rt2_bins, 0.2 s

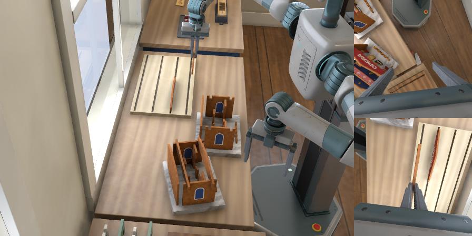R 498 -376 185, 1 0 -100, 97 -23 0, 7. L 399 445 258, 0 0 -100, -81 58 0, 128. Base. Camera 878 1407 1343, -13 -75 -65, -99 15 3

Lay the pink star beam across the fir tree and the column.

0 128 171 137 128 128 128 254 128 128 128 128 128 128 0 128 128 128
